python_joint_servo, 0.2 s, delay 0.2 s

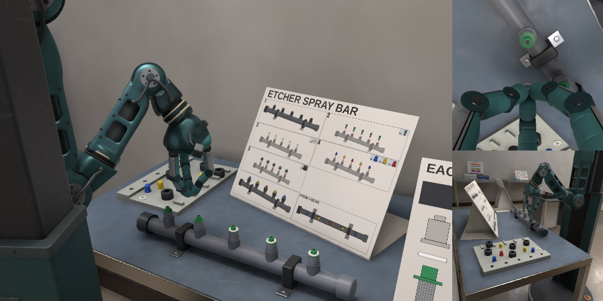R joints 39 -7 141 -32 -106 -142, 237 -196 131, 1 2 -100, 6 100 2, 3, tips 0 -8 152, 9 5 154, -9 5 154. Torso joints 714. Base. Camera -610 -416 556, 92 15 -37, 14 -99 -6
arm.servo_j([0.682, -0.120, 2.466, -0.553, -1.853, -2.485])
arm.gripper.move(0.003)
arm.move_thumb(0.000, -0.008, 0.152)
arm.move_index(0.009, 0.005, 0.154)
arm.move_middle(-0.009, 0.005, 0.154)
torso.move(0.714)
base.move(0.000, 0.000, 0.000)

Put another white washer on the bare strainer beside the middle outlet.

arm.servo_j([0.837, -0.125, 2.481, -0.626, -1.897, -2.441])
arm.gripper.move(0.000)
arm.move_thumb(0.000, -0.003, 0.150)
arm.move_index(-0.001, 0.000, 0.148)
arm.move_middle(0.001, -0.001, 0.148)
